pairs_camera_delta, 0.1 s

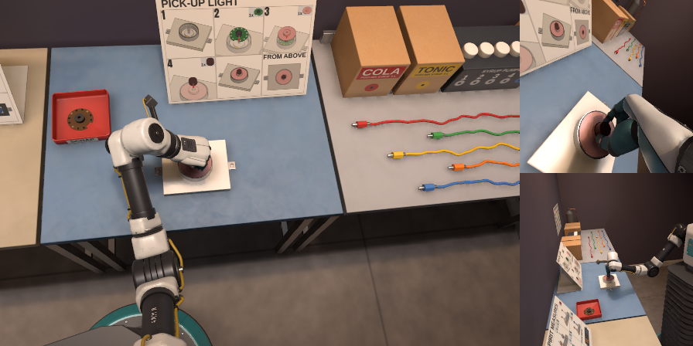R -172 -37 1080, -12 36 93, 97 -15 18, 11, tips 15 29 124, 15 64 126, 7 45 63, -10 42 56, -22 42 51. Base. Camera 1075, 12 -36 -92

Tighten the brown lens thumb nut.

position x=+0 y=+0 z=+0 rotation rx=+0.2 ry=-0.9 rz=-2.3 grip=-11 thumb thumb_x=+0 thumb_y=+2 thumb_z=+0 index index_x=+0 index_y=-2 index_z=+0 middle middle_x=+0 middle_y=+0 middle_z=+0 ring ring_x=+0 ring_y=-1 ring_z=+1 little little_x=+0 little_y=+0 little_z=+0 | base forward=+0 left=+0 turn_left=+0.0
